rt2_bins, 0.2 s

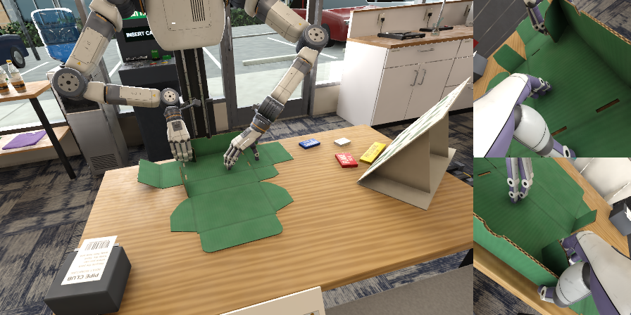R 300 -107 31, 1 1 -100, 100 7 1, 41, tips 15 19 124, 20 74 125, 4 76 125, -12 75 122, -28 76 110. L 403 86 15, 1 -3 -100, -2 100 -3, 96, tips 16 12 122, 21 -106 124, 4 -106 125, -13 -107 122, -28 -104 102. Base. Camera 1178 -124 528, -83 20 -53, 28 96 -7

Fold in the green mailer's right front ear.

0 127 135 134 128 129 128 204 128 133 126 128 126 127 128 126 128 128 127 128 128 127 128 128 128 128 128 128 128 22 128 128 128 128 128 128 128 128 128 128 128 128 128 128 128 128 128 128
